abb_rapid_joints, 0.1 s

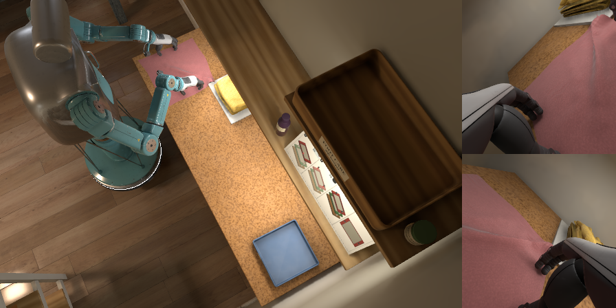R joints 26 19 -42 106 2 -79 45, 483 -117 16, 1 0 -100, 100 1 1, 62, tips 15 8 124, 21 85 126, 4 85 126. L joints 20 18 -35 109 1 -79 38, 473 132 15, 0 0 -100, -100 2 0, 62, tips 15 -8 125, 21 -85 126, 4 -86 125. Torso joints 325. Base. Camera 261 -973 1698, 14 27 -95, 89 -47 -1
T_ROB_R: MoveAbsJ [26.2,19.5,-42.2,105.5,2.0,-79.2,45.0], vmax, fine, tool0;
T_ROB_R: g_MoveTo 62.1;
T_ROB_R: Set_thumb [14.7,8.0,124.2];
T_ROB_R: Set_index [21.4,85.0,125.5];
T_ROB_R: Set_middle [4.0,85.2,125.5];
T_ROB_L: MoveAbsJ [20.4,18.0,-35.2,108.6,0.8,-79.1,37.8], vmax, fine, tool0;
T_ROB_L: g_MoveTo 62.3;
T_ROB_L: Set_thumb [14.8,-8.1,124.7];
T_ROB_L: Set_index [21.4,-85.1,125.6];
T_ROB_L: Set_middle [4.3,-85.6,125.4];
Set_torso [324.5];
Set_base [0.0,0.0,0.0];

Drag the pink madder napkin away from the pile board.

T_ROB_R: MoveAbsJ [26.1,19.4,-42.3,104.8,1.8,-78.4,45.1], vmax, fine, tool0;
T_ROB_R: g_MoveTo 62.2;
T_ROB_R: Set_thumb [14.8,7.7,124.2];
T_ROB_R: Set_index [21.4,85.2,125.5];
T_ROB_R: Set_middle [4.1,84.8,125.5];
T_ROB_L: MoveAbsJ [20.3,17.9,-35.2,107.9,0.7,-78.4,37.9], vmax, fine, tool0;
T_ROB_L: Set_thumb [14.9,-8.5,124.7];
T_ROB_L: Set_index [21.3,-84.8,125.5];
T_ROB_L: Set_middle [4.3,-85.4,125.5];
Set_base [0.1,-0.2,0.0];
